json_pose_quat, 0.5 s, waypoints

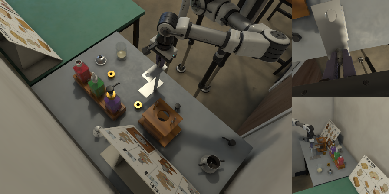R 549 35 171, 0 1 -100, -1 -100 -1, 12. Base. Camera 1008 329 899, -36 -27 -89, -69 72 6
{"arm": {"position": [0.549, 0.035, 0.171], "rotation": [0.003, -1.000, 0.005, 0.001], "gripper": 0.012}, "base": [0.000, 0.000, 0.000]}

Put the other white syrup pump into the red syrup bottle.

{"arm": {"position": [0.559, 0.028, 0.346], "rotation": [0.002, -1.000, 0.005, 0.001], "gripper": 0.000}}
